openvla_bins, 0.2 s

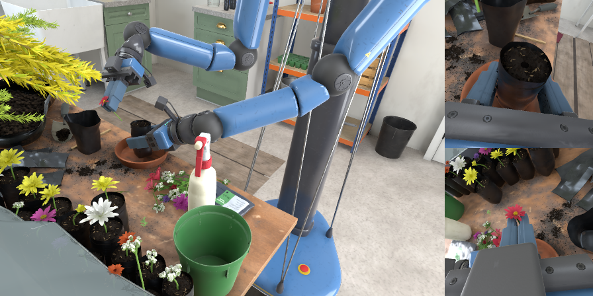R -274 -106 769, -20 90 -40, -91 -1 43, 5. L -228 -29 865, -87 10 49, 39 -47 79, 56. Camera 518, 7 -84 -54

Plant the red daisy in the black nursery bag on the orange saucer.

138 123 135 119 101 129 18 128 128 128 128 128 128 150
